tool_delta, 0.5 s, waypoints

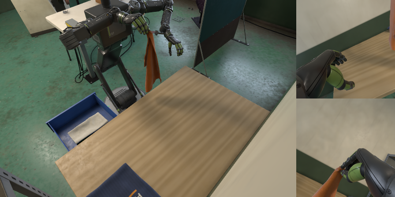R -29 509 930, 64 62 -45, 44 -78 -45, 0, tips 15 35 124, 22 50 126, 4 47 126, -13 47 122, -27 49 109. L 163 838 1162, 8 86 -50, -62 44 65, 70, tips 15 -4 125, 21 -89 125, 4 -89 125, -12 -90 122, -27 -90 109. Base. Camera 1849, -3 76 65, 100 5 0

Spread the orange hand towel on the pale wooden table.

R492497497502504502500t504532484i497480490m501491495r500500500l499500501 L500500500500500500501t500500500i500500500m500500500r500500500l500498500 B500500500
